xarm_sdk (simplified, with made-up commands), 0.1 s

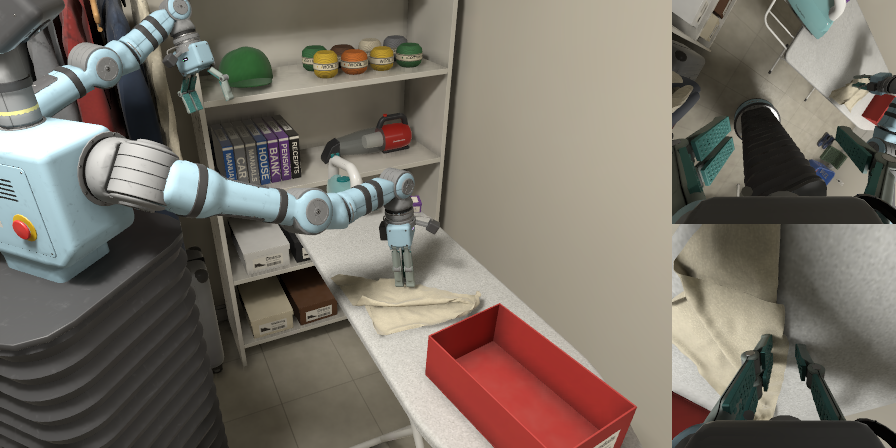R 450 -516 908, -3 -14 -99, 98 17 -6, 29. L 520 17 1235, -8 -34 -94, -12 -93 35, 120. Camera -481 -766 1624, 78 36 -52, 40 -92 -3
right.set_servo_cartesian([449.8, -516.2, 907.8, -176.6, 7.8, 100.1])
right.set_gripper_position(206)
left.set_servo_cartesian([520.2, 17.1, 1235.4, 159.4, 1.9, -8.2])
left.set_gripper_position(850)

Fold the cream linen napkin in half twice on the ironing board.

right.set_servo_cartesian([449.1, -516.9, 900.5, -175.6, 8.2, 100.3])
right.set_gripper_position(184)
left.set_servo_cartesian([520.0, 17.1, 1235.4, 159.4, 2.0, -8.2])
